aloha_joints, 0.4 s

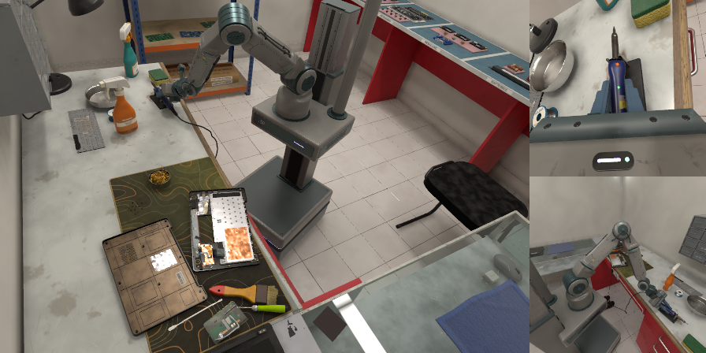R joints 12 48 -37 123 -145 27 47, 378 -464 797, 10 -82 -57, -89 18 -41, 21. Torso joints 435. Base. Camera 1114 617 1615, -59 -39 -71, -64 76 12
[0.213, 0.837, -0.651, 2.154, -2.539, 0.466, 0.818, 0.19, 0.435, 0.000, 0.000, 0.000]

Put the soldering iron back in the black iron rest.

[0.214, 0.839, -0.649, 2.153, -2.539, 0.468, 0.819, 0.32, 0.435, 0.000, 0.000, 0.000]
